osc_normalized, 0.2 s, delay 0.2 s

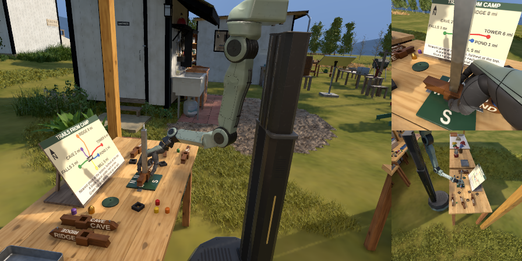R 510 -146 57, 11 47 -88, 98 -18 3, 28, tips 19 27 148, 19 95 150, 8 54 75, -14 52 67. Base. Camera 326 1083 740, -6 -94 -33, -100 5 5

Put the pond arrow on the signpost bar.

[-0.003, -0.081, 0.083, 0.011, 0.000, -0.164, 0.38, 0.000, -0.015, 0.003, 0.003, 0.011, 0.000, 0.000, -0.011, 0.040, 0.003, -0.002, 0.027, 0.000, 0.000, 0.000]
